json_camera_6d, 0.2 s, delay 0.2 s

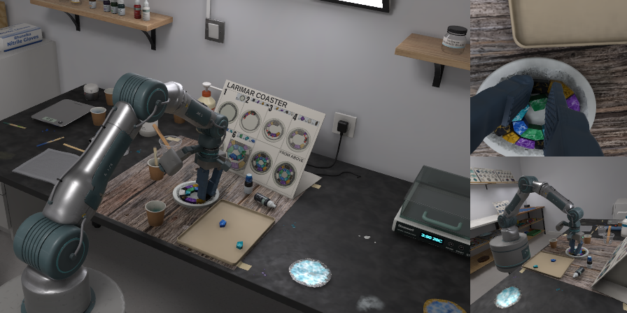R -104 123 1841, -14 90 41, -74 19 -65, 19. Base. Camera 1034, 5 -87 -49
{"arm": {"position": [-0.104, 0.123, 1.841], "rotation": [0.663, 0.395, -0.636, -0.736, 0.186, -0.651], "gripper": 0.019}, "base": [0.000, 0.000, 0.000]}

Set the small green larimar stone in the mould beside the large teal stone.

{"arm": {"position": [-0.103, 0.116, 1.836], "rotation": [0.663, 0.395, -0.636, -0.736, 0.187, -0.651], "gripper": 0.024}, "base": [0.000, 0.000, 0.000]}
